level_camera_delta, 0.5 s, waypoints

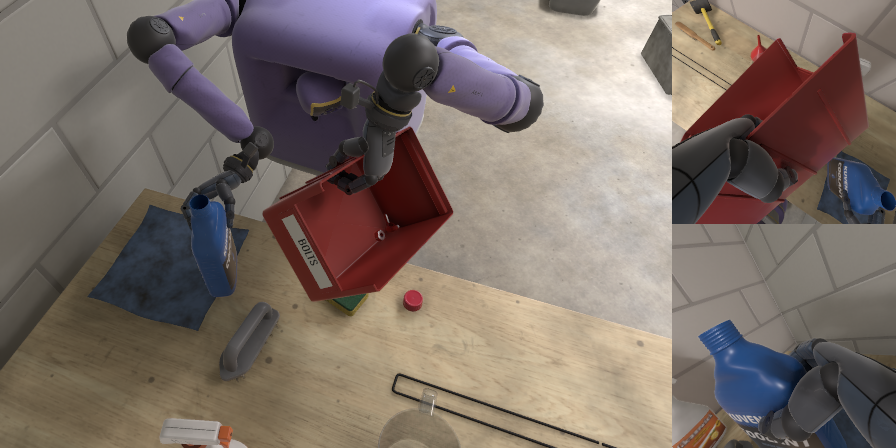R -274 766 584, 8 36 -93, -99 -4 -10, 53, tips 17 6 106, 26 75 107, 7 75 107. L -17 549 512, -73 63 27, -38 -70 60, 0, tips 17 -31 104, 26 -44 106, 7 -44 106. Camera 980, -3 80 60, 100 3 0

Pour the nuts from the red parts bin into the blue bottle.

R500500500500500500485t503539491i500472493m500484498 L403434533505510527500t504471484i500521486m500511494
